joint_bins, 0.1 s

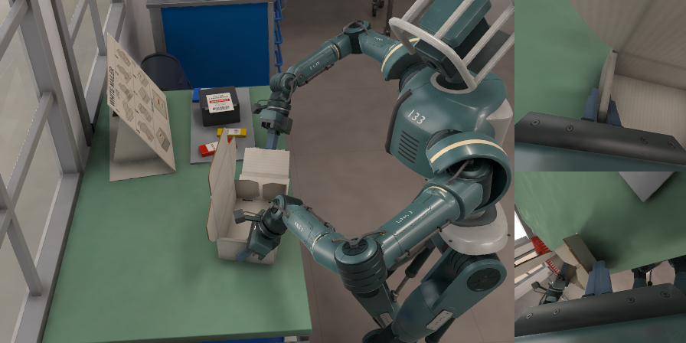R joints 55 72 -69 113 -76 47 -119, 436 -210 927, 24 64 -72, -47 -58 -67, 0. L joints 83 39 -106 107 46 -55 74, 526 114 878, 54 -17 -83, -21 -98 6, 9. Torso joints 403. Base. Camera 500 1214 2044, -1 -77 -64, -100 5 -3

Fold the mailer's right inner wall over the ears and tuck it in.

136 120 126 133 105 133 143 0 128 127 128 127 127 126 128 16 128 128 128 128
